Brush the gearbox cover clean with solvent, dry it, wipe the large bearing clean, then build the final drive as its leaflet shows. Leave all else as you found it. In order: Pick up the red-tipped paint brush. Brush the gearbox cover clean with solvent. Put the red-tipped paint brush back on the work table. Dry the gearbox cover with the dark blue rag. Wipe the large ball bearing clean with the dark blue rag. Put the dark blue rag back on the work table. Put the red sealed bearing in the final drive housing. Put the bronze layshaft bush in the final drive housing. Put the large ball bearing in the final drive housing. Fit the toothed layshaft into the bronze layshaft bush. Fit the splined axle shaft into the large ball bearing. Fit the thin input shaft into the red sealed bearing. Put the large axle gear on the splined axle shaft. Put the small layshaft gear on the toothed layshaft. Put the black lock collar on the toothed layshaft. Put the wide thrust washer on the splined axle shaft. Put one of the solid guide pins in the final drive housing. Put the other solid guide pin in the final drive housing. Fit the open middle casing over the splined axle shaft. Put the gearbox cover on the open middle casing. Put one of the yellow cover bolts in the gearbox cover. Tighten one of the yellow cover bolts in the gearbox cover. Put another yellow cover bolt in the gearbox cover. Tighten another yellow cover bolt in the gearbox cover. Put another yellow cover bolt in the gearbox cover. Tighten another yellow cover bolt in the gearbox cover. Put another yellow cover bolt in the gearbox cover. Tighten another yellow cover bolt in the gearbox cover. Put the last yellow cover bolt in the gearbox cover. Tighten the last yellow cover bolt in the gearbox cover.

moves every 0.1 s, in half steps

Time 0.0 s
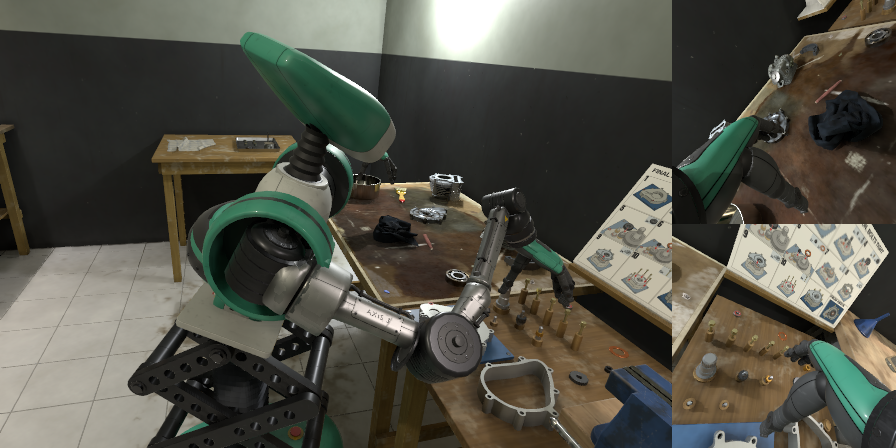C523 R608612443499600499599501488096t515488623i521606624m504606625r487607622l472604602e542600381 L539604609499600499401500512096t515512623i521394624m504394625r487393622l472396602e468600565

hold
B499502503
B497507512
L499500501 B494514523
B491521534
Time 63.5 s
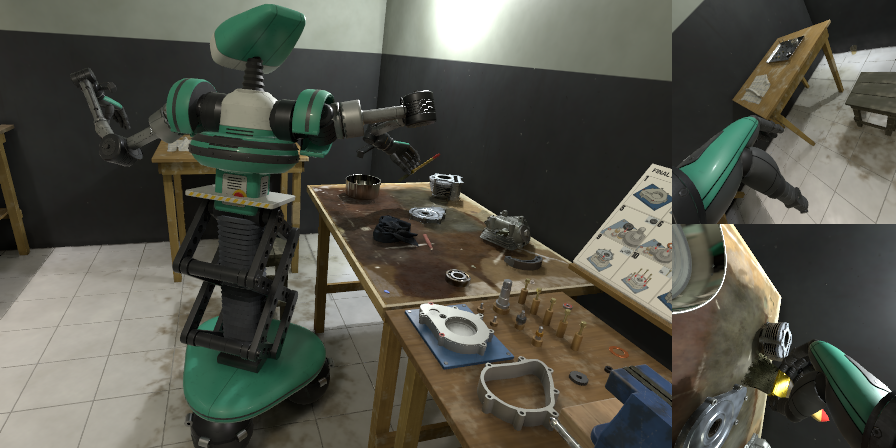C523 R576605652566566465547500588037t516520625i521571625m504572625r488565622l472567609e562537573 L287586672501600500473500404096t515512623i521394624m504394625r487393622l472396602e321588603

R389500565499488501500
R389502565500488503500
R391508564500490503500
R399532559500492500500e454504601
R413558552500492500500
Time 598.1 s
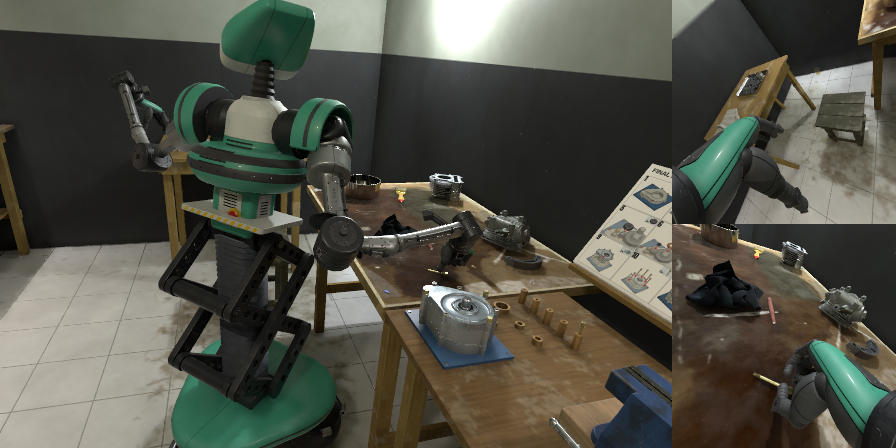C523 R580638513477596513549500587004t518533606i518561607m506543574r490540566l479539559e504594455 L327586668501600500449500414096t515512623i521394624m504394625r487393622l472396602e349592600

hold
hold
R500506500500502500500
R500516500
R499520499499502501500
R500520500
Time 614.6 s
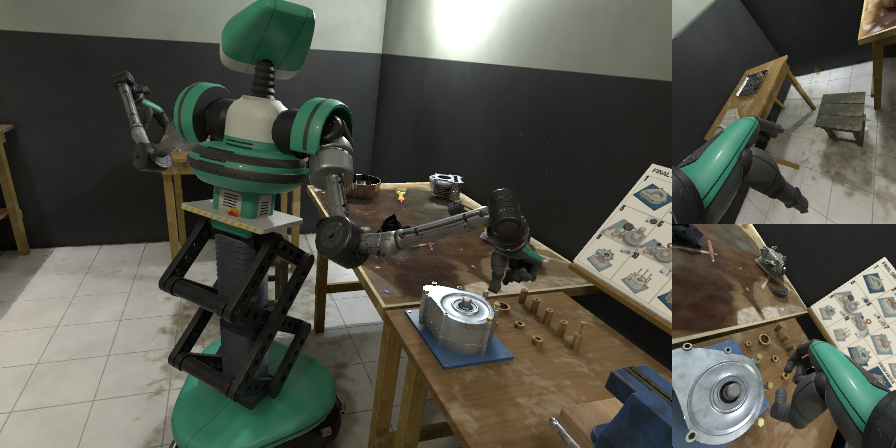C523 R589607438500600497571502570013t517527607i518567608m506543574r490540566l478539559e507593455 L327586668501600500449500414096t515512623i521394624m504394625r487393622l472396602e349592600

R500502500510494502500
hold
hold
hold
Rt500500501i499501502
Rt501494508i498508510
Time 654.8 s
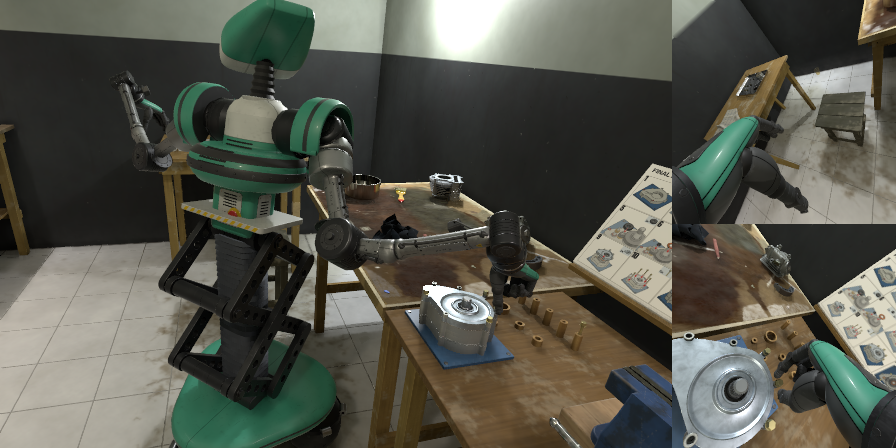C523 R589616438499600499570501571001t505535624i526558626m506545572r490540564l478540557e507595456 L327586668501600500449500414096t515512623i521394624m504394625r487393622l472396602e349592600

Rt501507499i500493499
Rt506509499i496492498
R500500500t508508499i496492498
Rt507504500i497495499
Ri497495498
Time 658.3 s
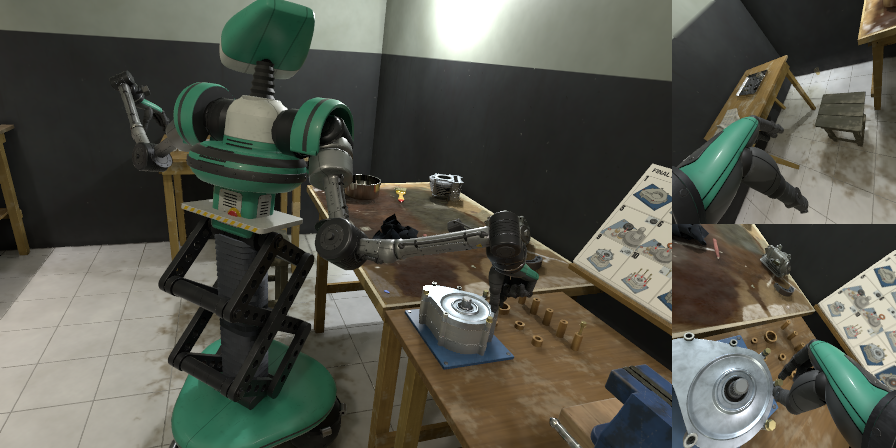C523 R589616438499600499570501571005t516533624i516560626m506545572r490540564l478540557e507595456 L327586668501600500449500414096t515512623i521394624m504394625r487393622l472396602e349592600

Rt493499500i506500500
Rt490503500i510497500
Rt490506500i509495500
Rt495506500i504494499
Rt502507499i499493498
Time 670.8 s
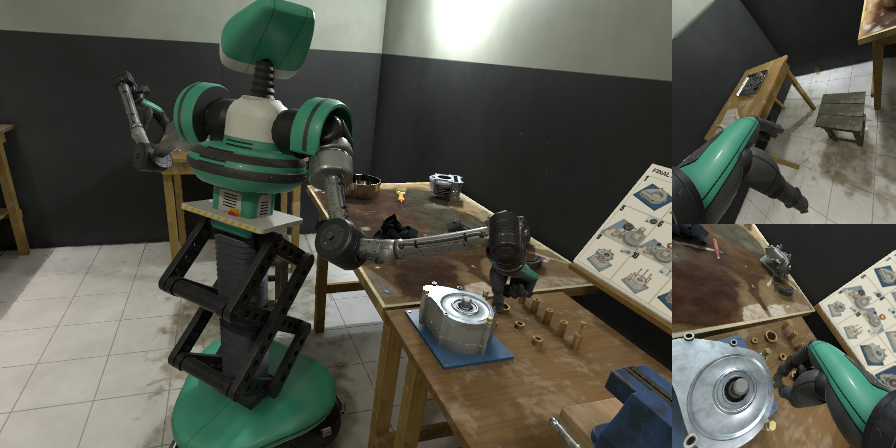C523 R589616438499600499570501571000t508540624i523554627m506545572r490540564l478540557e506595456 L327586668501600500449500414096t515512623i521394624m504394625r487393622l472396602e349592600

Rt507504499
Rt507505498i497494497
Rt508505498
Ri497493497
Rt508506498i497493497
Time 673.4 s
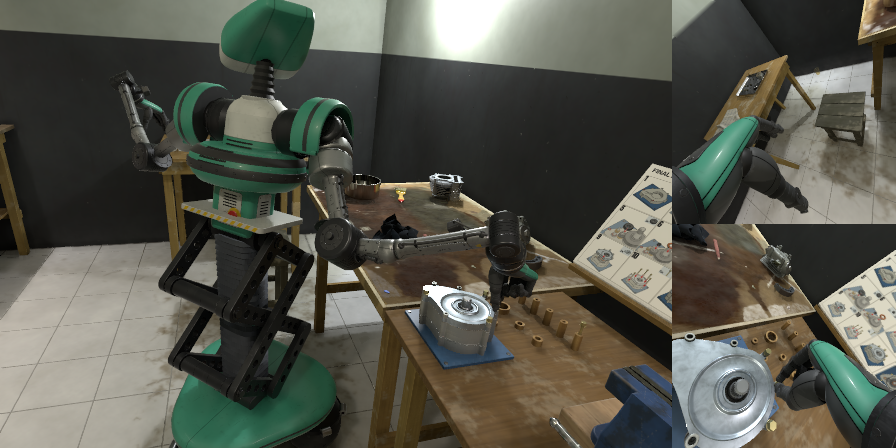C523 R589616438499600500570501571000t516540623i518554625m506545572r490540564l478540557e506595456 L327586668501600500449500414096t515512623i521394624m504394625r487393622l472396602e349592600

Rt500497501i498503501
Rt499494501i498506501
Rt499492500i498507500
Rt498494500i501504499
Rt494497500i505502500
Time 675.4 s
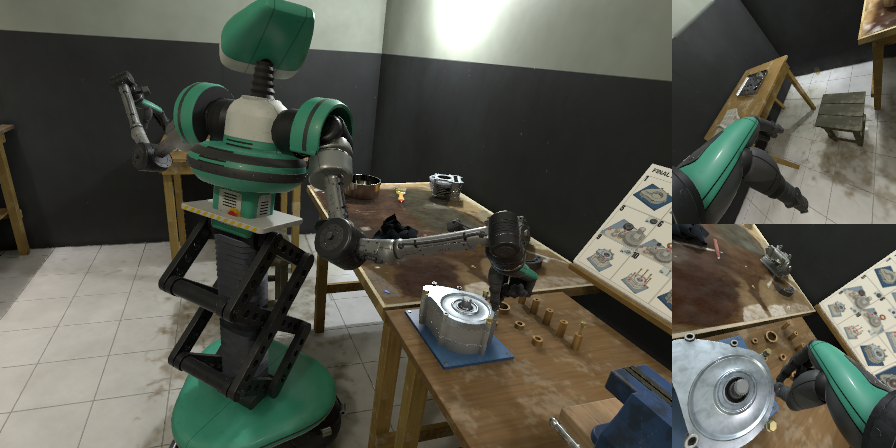C523 R589616438499600499570501571000t517540623i517554625m506545572r490540564l478540557e506595456 L327586668501600500449500414096t515512623i521394624m504394625r487393622l472396602e349592600

Rt499495501i498504501
Rt498492501i498507501
Rt498492501i499507501
Rt495495500i503504500
Rt492500500i508500500
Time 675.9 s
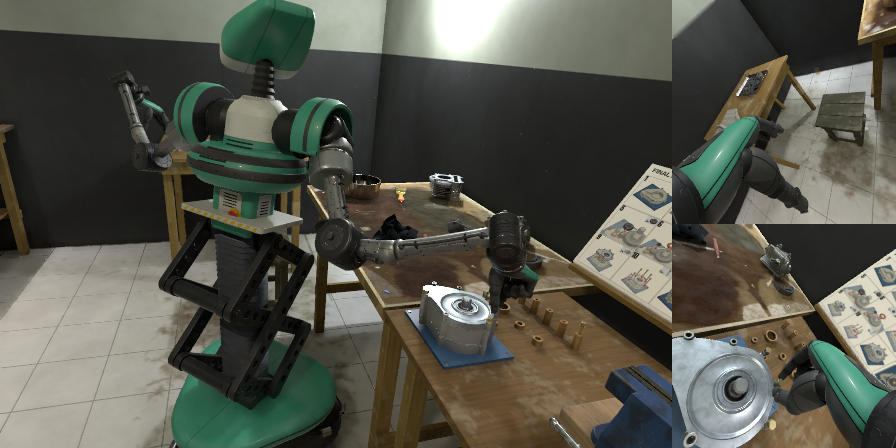C523 R589617438499600499570501571006t515532624i516561626m506545572r490540564l478540557e506595456 L328586668501600500449500414096t515512623i521394624m504394625r487393622l472396602e349592600

Rt489504500i510496500
Rt492506500i507494500
R500500500t498507500i502494499
Rt504508499i497492498
Rt507509499i495491498
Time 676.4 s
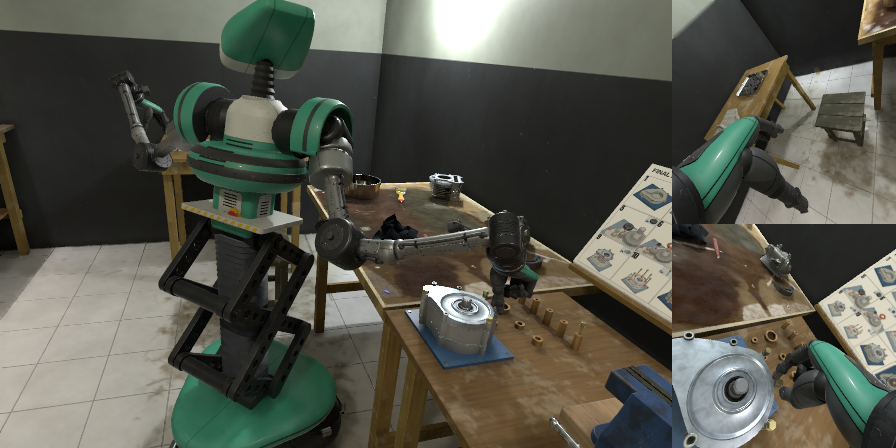C523 R589617438499600499570501571000t506540624i525554626m506545572r490540564l478540557e506595456 L327586668501600500449500414096t515512623i521394624m504394625r487393622l472396602e349592600

Rt507505500i496494499
hold
Rt505502499
Rt505502498i498497498
Rt505503498i497497498
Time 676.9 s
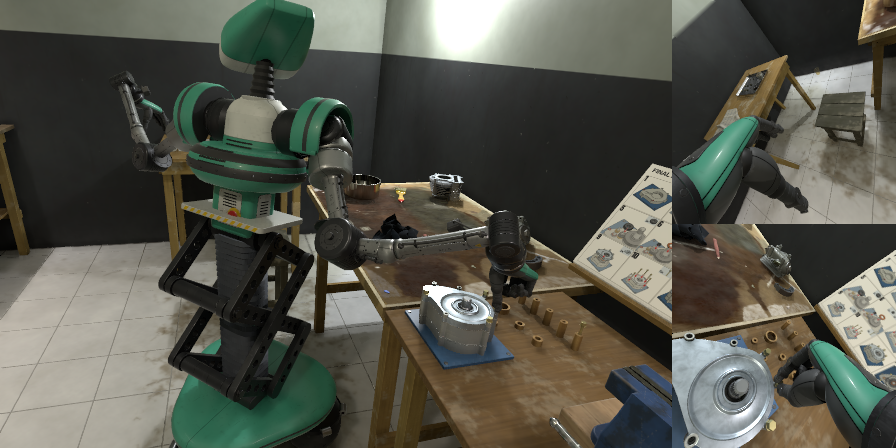C523 R589616438499600499570501571000t511541624i521552626m506545572r490540564l478540557e506595456 L327586668501600500449500414096t515512623i521394624m504394625r487393622l472396602e349592600

Rt506504498i497497498
hold
Rt505505498i498495498
Rt503505498
Rt500496501i498504501
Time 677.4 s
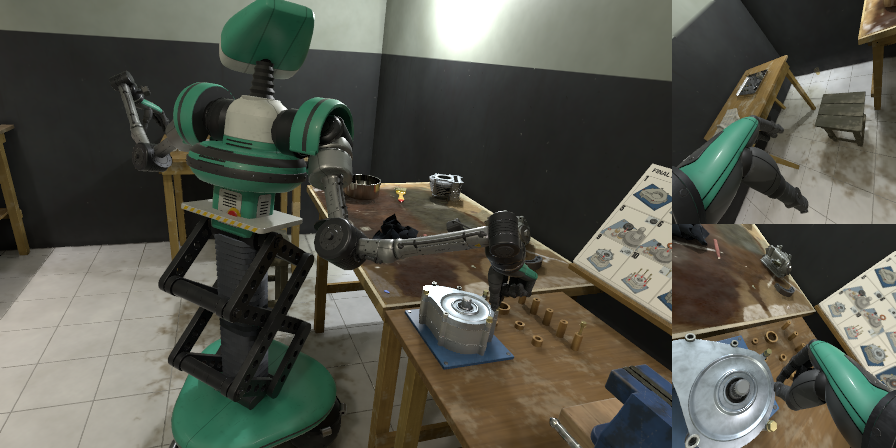C523 R589616439499600499570501571000t517540623i517553625m506545572r490540564l478540557e506595456 L327586668501600499449500414096t515512623i521394624m504394625r487393622l472396602e349592600

Rt499493501i499507501
Rt499492501i499507501
Rt496495500i501504500
Rt493499500i506501500
Rt489503500i509498500
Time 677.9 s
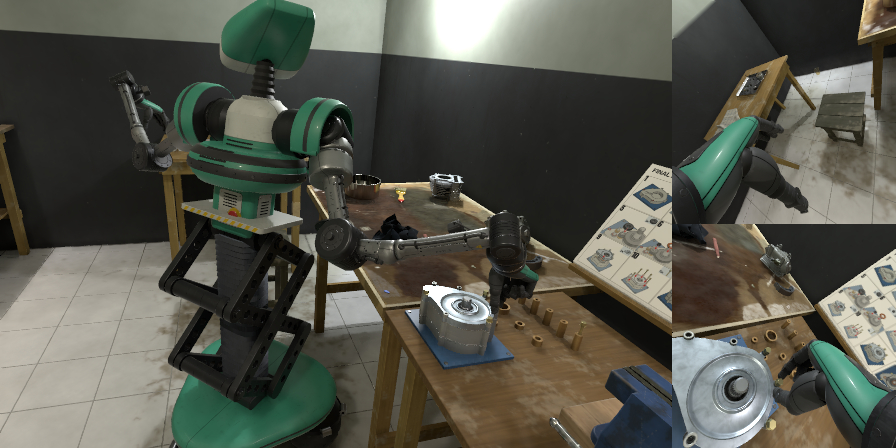C523 R589617438499600499570501571006t513532624i518561626m506545572r490540564l478540557e506595456 L328586668501600500449500414096t515512623i521394624m504394625r487393622l472396602e349592600

Rt490505500i509495500
Rt495506499i504494499
Rt502507499i499493498
Rt507508499i496491498
Rt507508499i496492498
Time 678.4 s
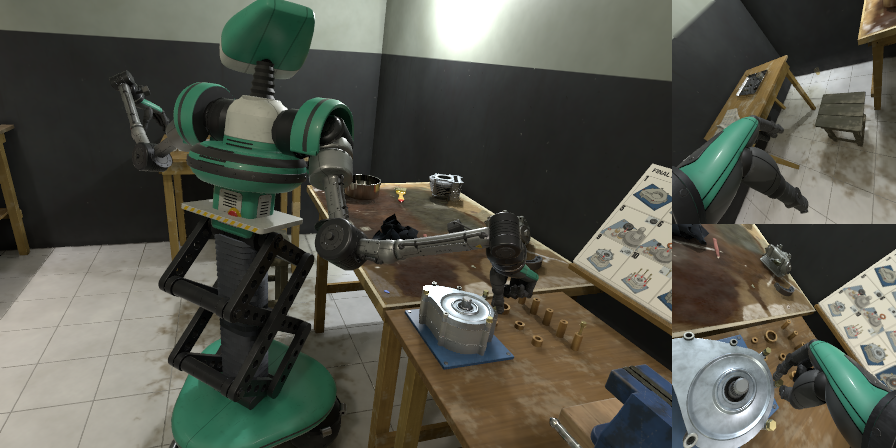C523 R589617438499600499570501571000t507540623i524554626m506545572r490540564l478540557e506595456 L327586668501600500449500414096t515512623i521394624m504394625r487393622l472396602e349592600

Rt507504500i497494499
hold
Rt505502499i498498498
Rt505502498i497498498
Rt505503498i497498498
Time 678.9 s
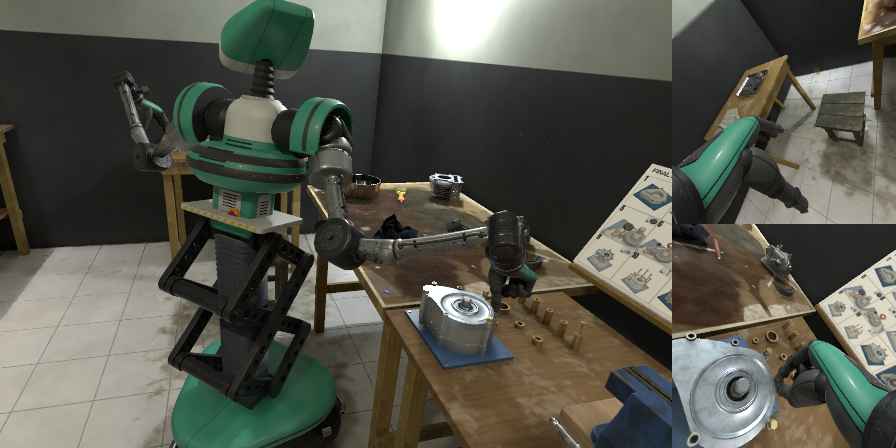C523 R588617438499600500570501571000t512541624i521552625m506545572r490540564l478540557e506595456 L327586668501600500449500414096t515512623i521394624m504394625r487393622l472396602e349592600

Rt505504498i497497498
Ri497496498
Rt502505498
Rt502505498
Rt499501499i500498500
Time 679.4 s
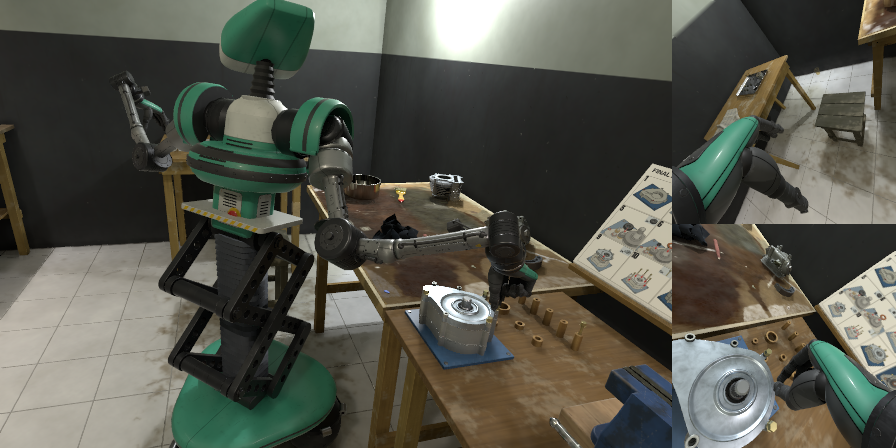C523 R589617439499600500570501571000t518540623i516554625m506545572r490540564l478540557e506595456 L327586668501600500449500414096t515512623i521394624m504394625r487393622l472396602e349592600

Rt499495500i500504500
Rt498491501i499507501
hold
hold
Rt499498500
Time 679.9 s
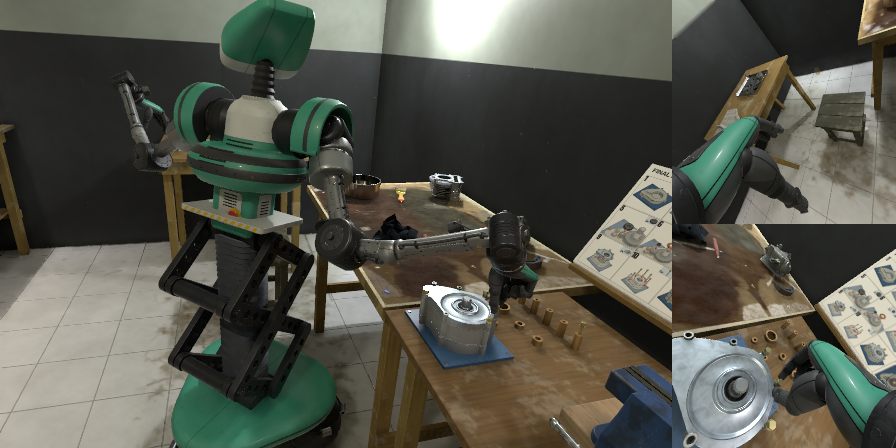C523 R589617438499600499570501571006t516531624i515561626m506545572r490540564l478540557e506595456 L327586668501600500449500414096t515512623i521394624m504394625r487393622l472396602e349592600

hold
hold
Rt500500501m500499501r500500501l500500501
Rr500500502l501499502
Ri500501499
Rt500501500m500499501
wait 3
Rt499505500i500497501
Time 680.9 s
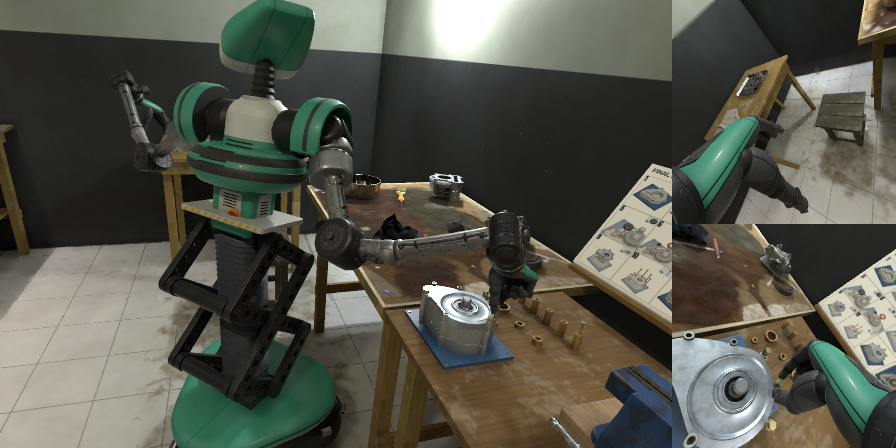C523 R589617438499600499570501571006t515532624i516561625m506543574r490540566l479539559e506595456 L327586668501600500449500414096t515512623i521394624m504394625r487393622l472396602e349592600

hold
Rt500505500i501495500
R500500500t500505500i500498500
Rt501504499i501494499
Rt501507497i501490497m500500497r500500497l500500498
hold
Rt501509498i502489497m500500497r500500497l500500497
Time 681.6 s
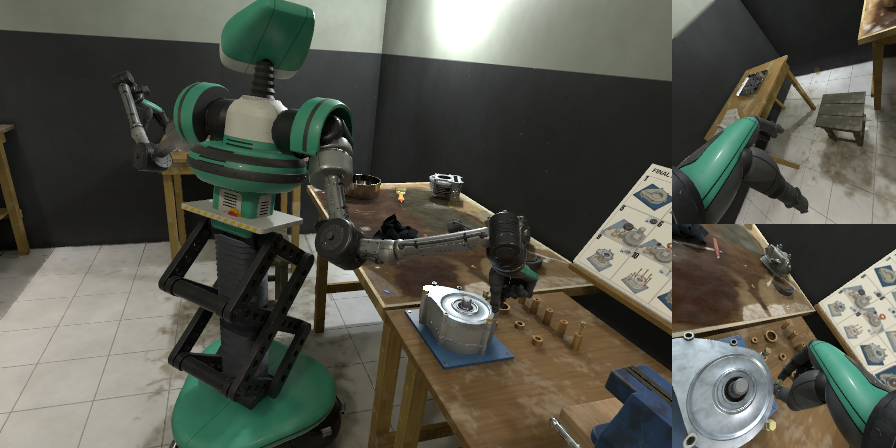C523 R589617438499600499570501571000t515538624i516556626m506543572r490540564l479539558e506595456 L327586668501600500449500414096t515512623i521394624m504394625r487393622l472396602e349592600

R499502501m500500497r500500497
Rm500500497r500500497l501501498
Rm500500497r500500497l501501498
Ri501492497m500500497r500501497l500501498
Rt500507498m500500497l500500498
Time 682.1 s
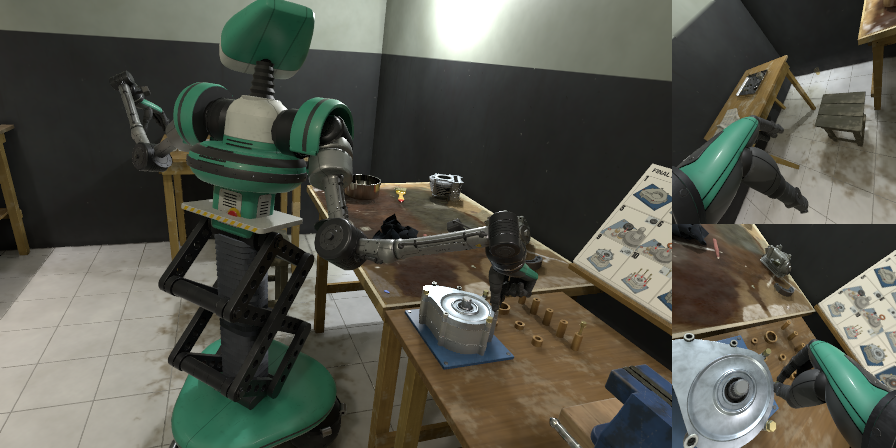C523 R589616438499600499570501571000t516539624i517554626m506544568r490541559l479540554e506595456 L327586668501600500449500414096t515512623i521394624m504394625r487393622l472396602e349592600

Rm500500497l500501498
Rm500501498r500501499
hold
hold
Rt500504499i501495499
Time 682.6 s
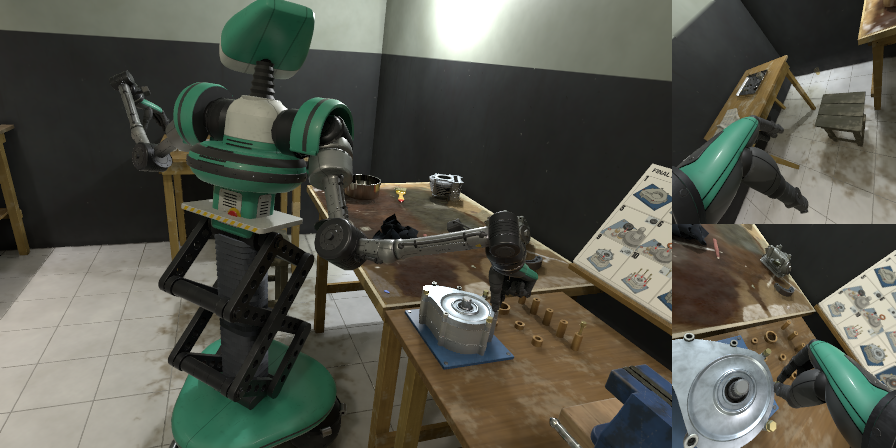C523 R589616438499600499570501571000t515540624i516554625m507545565r490542558l479541552e506595456 L327586668501600500449500414096t515512623i521394624m504394625r487393622l472396602e349592600

Rm500499501r500500501l500499501
Rm500499502
Rt501506498i501493498
Rt501507498i501492498
Rt501508498i501492497m500500499
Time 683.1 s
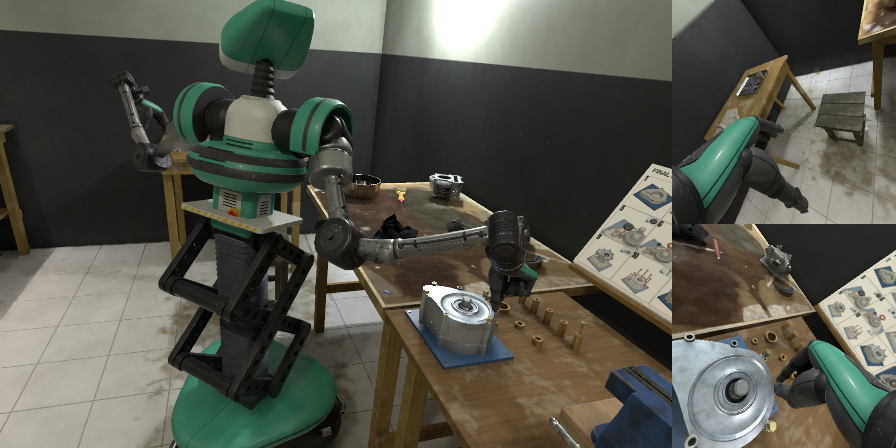C523 R589616438499600499570501571000t515539624i517554626m507544567r490542559l478540553e506595456 L327586668501600500449500414096t515512623i521394624m504394625r487393622l472396602e349592600

Rt501503499i501498499m500500501r500500501l500500501
R501504499t500495500i501505500m500500502r500500502l500500502
Rt498496500m500500503r500499503
Rt496497500i504503500m500500503l501499502
Rt493501500i506499500m500500503r500500502
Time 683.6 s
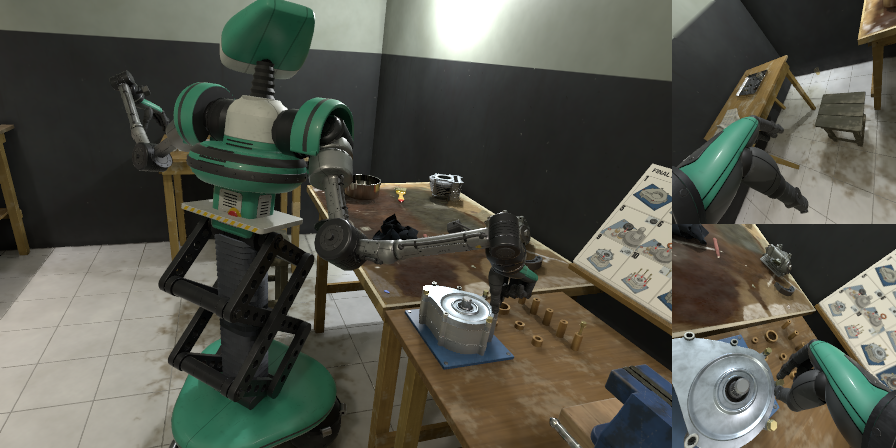C523 R589617438499600499570501571001t512536624i520559626m507544570r491541562l478540556e506595456 L327586668501600500449500414096t515512623i521394624m504394625r487393622l472396602e349592600

Rt492504500i507496500r500500502l500500502
Rt495506500i504495500m500500502
Rt500507500i500494499
Rt506508499i497492498r500500501
Rt509509499i496491498m500500501l500500501
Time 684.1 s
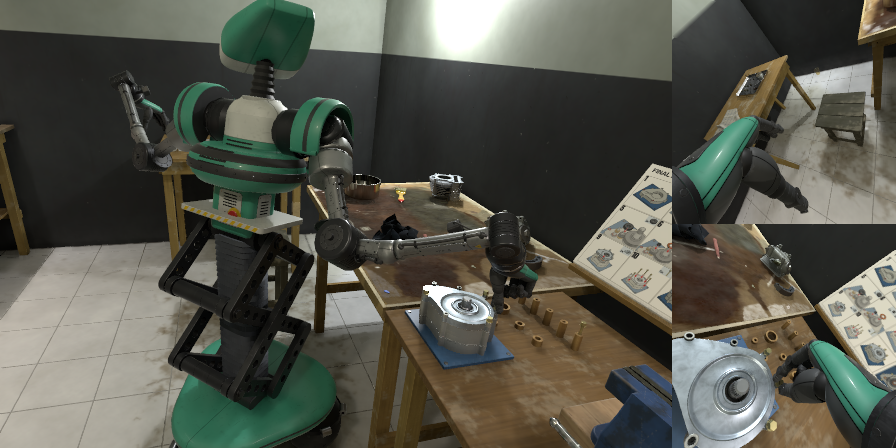C523 R589617438499600499570501571000t508542625i524551626m507544573r491541564l478540558e506595456 L327586668501600500449500414096t515512623i521394624m504394625r487393622l472396602e349592600

Rt509505499i497495499
Ri497496498r500500501
hold
Rt510506498i497495497
Rt511508498
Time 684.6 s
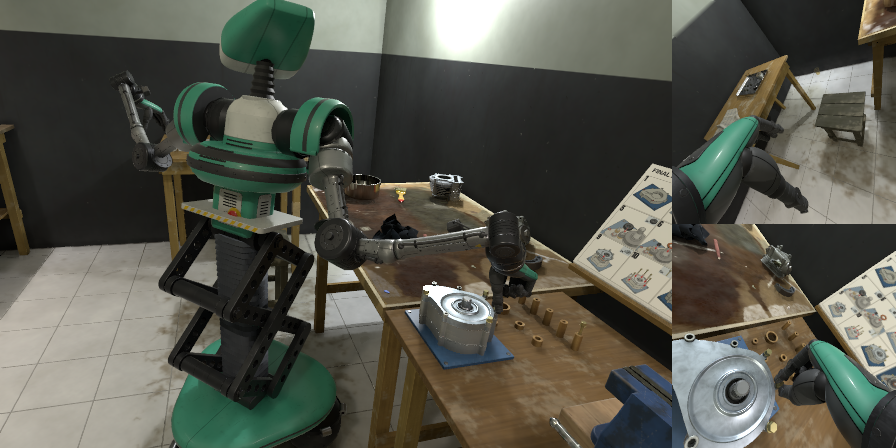C523 R589617439499600500570501572000t506539625i520552626m507544573r491541565l478540558e506595456 L327586668501600500449500414096t515512623i521394624m504394625r487393622l472396602e349592600

Ri497495497m500500501
Rt510509497
hold
hold
Rt502499499i498506501
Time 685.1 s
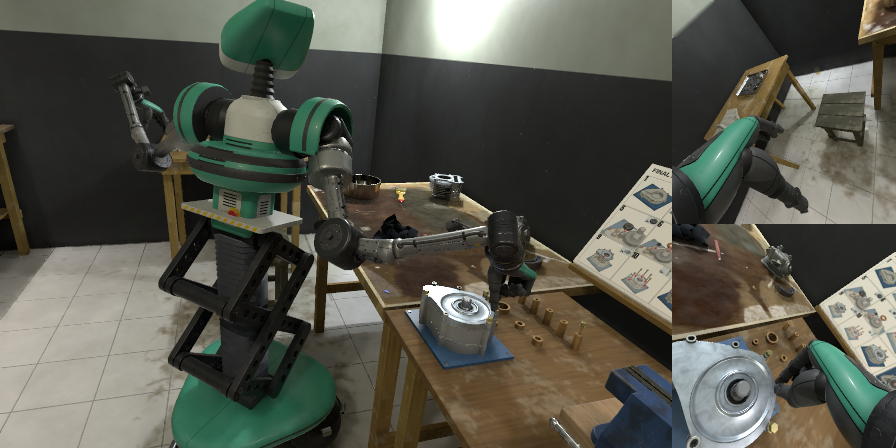C523 R588616439499600500570501572000t515538625i518549625m507544574r491541565l478540558e506595456 L327586668501600499449500414096t515512623i521394624m504394625r487393622l472396602e349592600

Rt503497499i498510501
Rt502497500i498510501
Rt498498500i501508500l501500501
Rt493500500i505504500
Rt490504500i508499499
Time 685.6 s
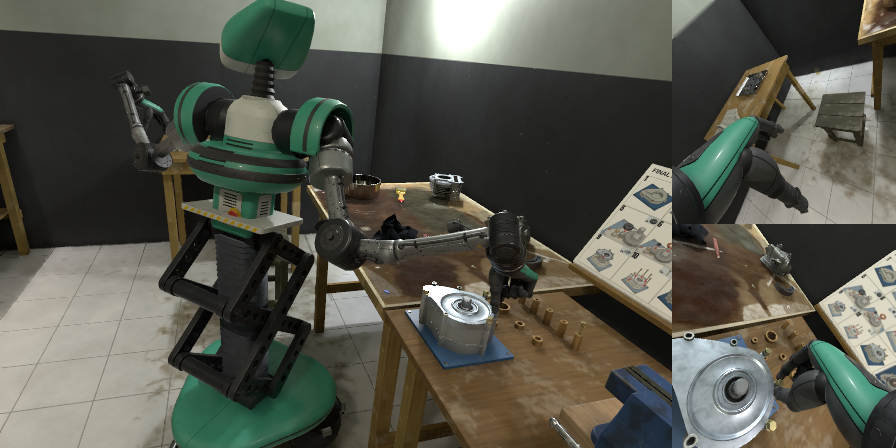C523 R589617438499600499570501571001t512535624i520558626m507544574r491541565l479540559e506595456 L328586668501600500449500414096t515512623i521394624m504394625r487393622l472396602e349592600

Rt491506500i508496500
R500498500t497507500i503494499
Rt503507499i498493498
Rt508508499i495492498
Rt509506499
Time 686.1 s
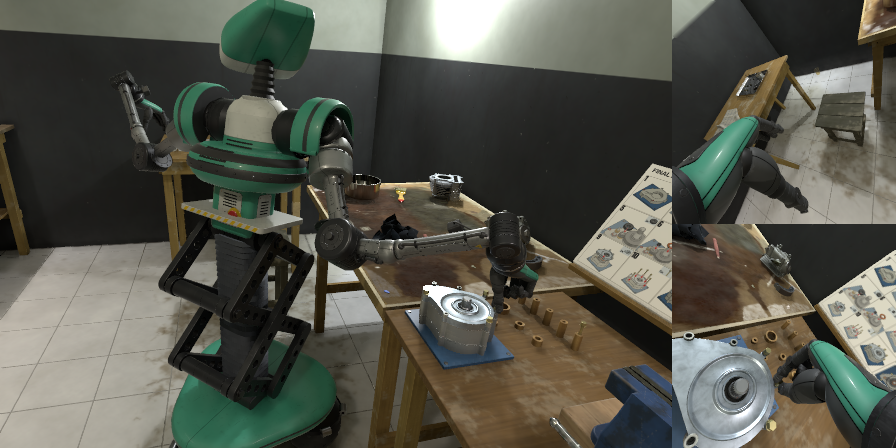C523 R589617438499600499570501571000t509543624i522551626m507544574r491541565l479540559e506595456 L327586668501600500449500414096t515512623i521394624m504394625r487393622l472396602e349592600

Ri497496499
hold
Rt507505498i498496498
Rt507506498
Ri498495498
Rt507507498i498495498
